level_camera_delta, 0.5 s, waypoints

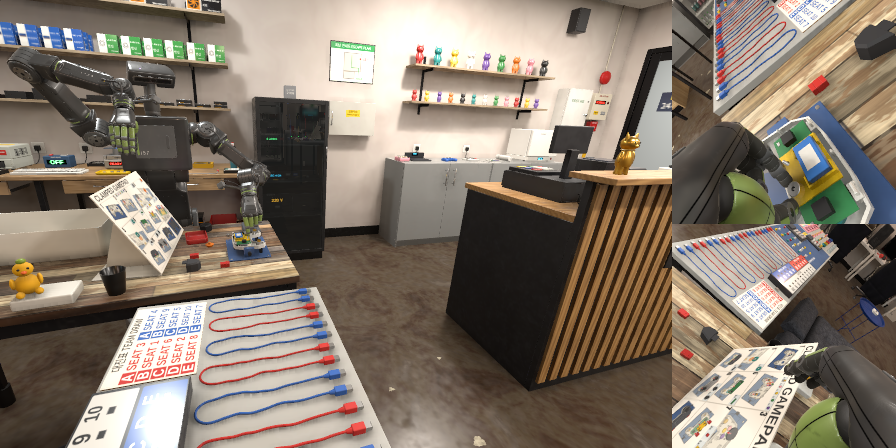R -710 137 1132, 0 100 0, 41 0 -91, 96, tips 15 -12 123, 21 106 124, 4 106 125, -13 107 122, -28 104 102. L -326 440 1153, 0 100 2, -33 -2 94, 2, tips 12 -35 123, 16 -61 124, 7 -44 66, -10 -42 58, -22 -40 53. Base. Camera 1244, 1 32 95, 100 -4 0

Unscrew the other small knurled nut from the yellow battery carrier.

R500500499 L498500496500582500499t503498500i499501500m500500508r500501508l501501507 B500500500
